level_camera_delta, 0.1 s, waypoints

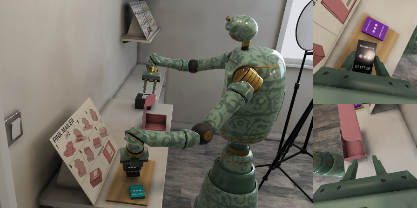R -6 561 1604, -9 79 -61, -99 -4 10, 44. L -54 692 991, -7 91 42, 98 -1 18, 53. Base. Camera 1551, 3 37 93, 100 -7 0

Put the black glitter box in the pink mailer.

R501499500 L500482496500500500494 B500500500
